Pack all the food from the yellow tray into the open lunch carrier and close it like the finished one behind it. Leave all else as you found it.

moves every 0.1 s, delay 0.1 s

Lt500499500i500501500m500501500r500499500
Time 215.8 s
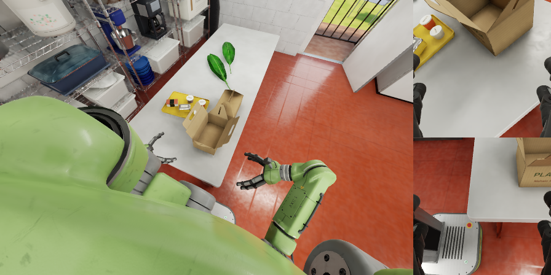C561 R547653289426564523536507593126t518426647i518574647m482574647r482426647e550633214 L450664322561554557547534418126t518574647i518426647m482426647r482574647e481630253

L501495507499500500500t500497501i500505502m500505502r500495502
L503489518498499501500t500493502i500511503m500511503r500489503
L506482529497498502500t500499501i500502501m500502501r500498501
L508476538496497502500t500494501i500509502m500509502r500491502
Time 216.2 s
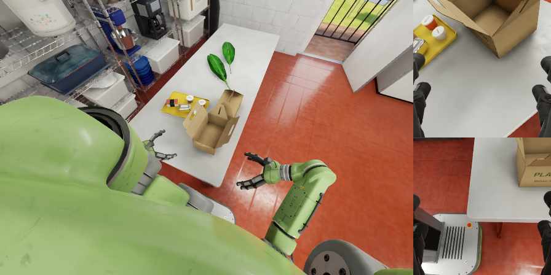C561 R547653289426564523536507593126t518426647i518574647m482574647r482426647e550633214 L451662325561555557547533418124t518571648i518431648m482431648r482569648e480630252

L509473544495497502500t500501499i500497498m500497498r500503498
L510472545495497502500t500496501i500506501m500506501r500494501
L513474545495497502500t500487502i500519502m500519502r500481502
L518476544495496502500t500499499i500498499m500498499r500502499
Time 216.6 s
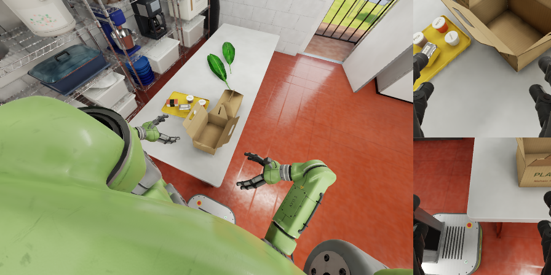C561 R547653289426564523536507593126t518426647i518574647m482574647r482426647e550633214 L455650345556562554549527417114t518567649i518436649m482436649r482564649e470630254

L525479542494496502500t500495499i500506500m500506500r500494500
L531483540493495503500t500504497i500491496m500491496r500509496
L537487537492495504500t500498498i500497497m500497497r500503497
L541491532492495504500t500499499i500498498m500498498r500502498
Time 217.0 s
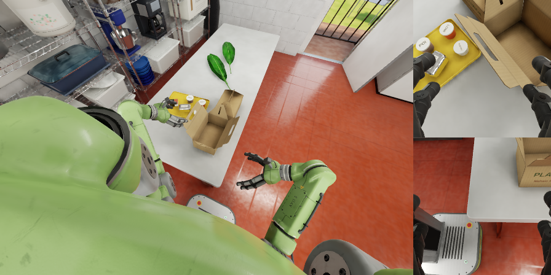C561 R547653289426564523536507593126t518426647i518574647m482574647r482426647e550633214 L467643363551570550553520418106t518562647i518440648m482440648r482560648e463629265

L544495529491495503500t500495500i500502499m500502499r500498499e501495529
L546497526492495503500t500495500i500504500m500504500r500496500e505494530
L549498522492495504500t500495500i500504500m500504500r500496500e510493530
L550498517491495504500t500498500i500505500m500505500r500495500e514491529
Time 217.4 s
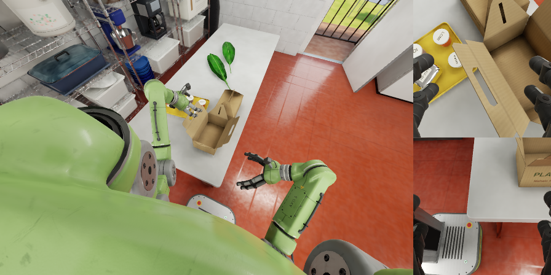C561 R547653289426564523536507593126t518426647i518574647m482574647r482426647e550633214 L485641376544579544558513420099t518557647i518442647m482442647r482558647e462626277

R500499498 L552499511491495503500t500499500
L553499505493495503500t500498500i500504500m500504500r500496500
L553498497494496502500i500505500m500505500r500495500
L553498491494497502500t500497500
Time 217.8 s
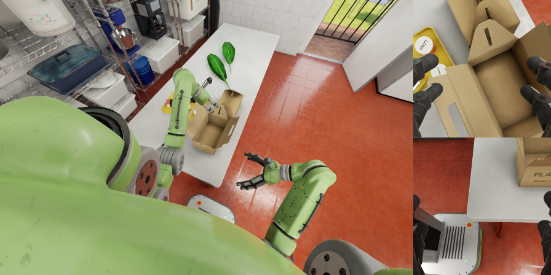C561 R547653289426564523536507593126t518426647i518574647m482574647r482426647e550632213 L508642380536586537563506423092t518554647i518446647m482446647r482553647e469622288

L551499486495497502500t500497500i500505500m500505500r500495500
L550499483495497502500t500497500i500505500m500505500r500495500
L544499483495498501500t500497500i500505500m500505500
L536499485496499501500t500497500i500503500m500503500r500497500
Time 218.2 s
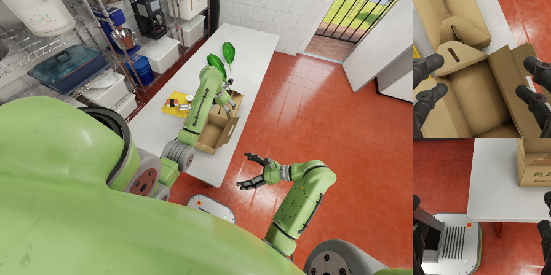C561 R546653289426564523536507593126t518426647i518574647m482574647r482426647e550632213 L530641374532590531567502425082t518551647i518452647m482452647r482548647e478618291

L523499490498499500500t500496500
L509499495t500499500i500502500m500502500
Lt500495500i500510500m500510500r500490500
Lt500498500i500500499m500500499r500499500
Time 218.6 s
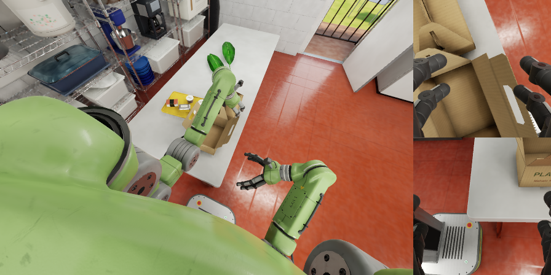C561 R546653289426564523536507593126t518426647i518574647m482574647r482426647e549632213 L538642371531591529568500426076t518547647i518455647m482455647r482545647e482615292

Li500497500m500497500r500502500
Li500495500m500495500
hold
L499499499
hold
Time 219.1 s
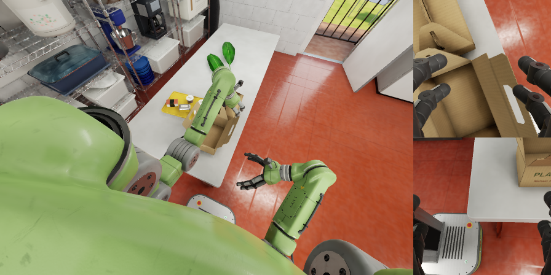C561 R546653289426564523536507593126t518426647i518574647m482574647r482426647e549632213 L538641371531590529568500426075t518545647i518455647m482455647r482545647e482616292

hold
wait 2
Re501506502 Le500499500
hold
hold
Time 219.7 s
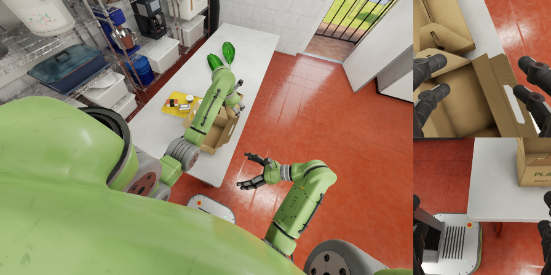C561 R547652289426564523536507593126t518426647i518574647m482574647r482426647e550632214 L538641371531590529568500426075t518545647i518455647m482455647r482545647e482614292

hold
hold
B500501499
B499506496
B497514490
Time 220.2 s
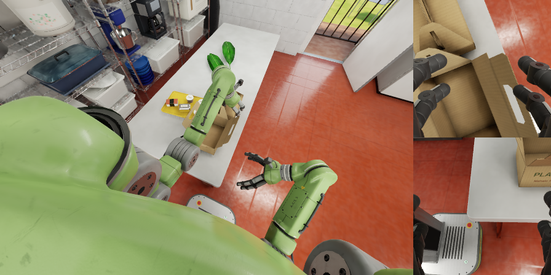C561 R546652289426564523536507593126t518426647i518574647m482574647r482426647e550633214 L538640371531590529568500426075t518545647i518455647m482455647r482545647e482614292

B494523483
B492532476
B491540471
B490547466
